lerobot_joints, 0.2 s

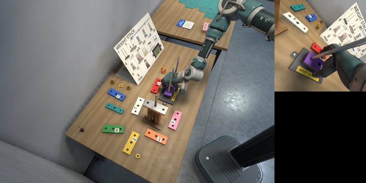R joints 72 92 -127 108 15 -53 115, 296 -532 62, -10 -10 -99, 60 -80 2, 57, tips 15 0 124, 21 73 125, 4 72 125, -9 41 57, -21 37 54. Torso joints 763. Base. Camera 702 -87 868, -22 -52 -82, -89 45 -4
{"j1.pos": 72.3, "j2.pos": 92.3, "j3.pos": -127.0, "j4.pos": 108.4, "j5.pos": 15.2, "j6.pos": -53.0, "j7.pos": 115.1, "grip.pos": 60, "thumb_x.pos": 15.3, "thumb_y.pos": 0.2, "thumb_z.pos": 124.3, "index_x.pos": 20.9, "index_y.pos": 72.6, "index_z.pos": 125.4, "middle_x.pos": 4.0, "middle_y.pos": 72.4, "middle_z.pos": 125.5, "ring_x.pos": -9.3, "ring_y.pos": 40.6, "ring_z.pos": 57.1, "little_x.pos": -21.0, "little_y.pos": 37.4, "little_z.pos": 54.1, "t1.pos": 763.2, "forward.pos": 0.0, "left.pos": 0.0, "turn_left.pos": 0.0}

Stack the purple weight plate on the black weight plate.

{"j1.pos": 72.9, "j2.pos": 94.3, "j3.pos": -125.5, "j4.pos": 110.1, "j5.pos": 16.5, "j6.pos": -53.9, "j7.pos": 112.2, "grip.pos": 60, "thumb_x.pos": 15.2, "thumb_y.pos": 0.2, "thumb_z.pos": 124.3, "index_x.pos": 20.8, "index_y.pos": 72.6, "index_z.pos": 125.5, "middle_x.pos": 3.9, "middle_y.pos": 72.3, "middle_z.pos": 125.4, "ring_x.pos": -9.4, "ring_y.pos": 40.7, "ring_z.pos": 56.8, "little_x.pos": -20.6, "little_y.pos": 37.3, "little_z.pos": 54.2, "t1.pos": 763.2, "forward.pos": 0.0, "left.pos": -0.1, "turn_left.pos": 0.0}
